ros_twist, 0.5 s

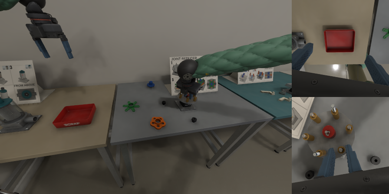R 665 -142 117, 37 -28 -88, -61 -79 0, 23. L 555 523 342, 0 1 -100, 11 -99 -1, 110. Base. Camera 146 20 451, 80 15 -58, 19 -98 0

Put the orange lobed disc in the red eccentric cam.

right_twist: {linear: {x: -0.104, y: 0.117, z: -0.010}, angular: {x: 0.33, y: 0.50, z: 0.25}}
right_gripper: {position: 0.056}
left_twist: {linear: {x: 0.000, y: 0.000, z: 0.000}, angular: {x: 0.00, y: 0.00, z: 0.00}}
left_gripper: {position: 0.110}
cmd_vel: {linear: {x: 0.000, y: 0.000}, angular: {z: 0.000}}
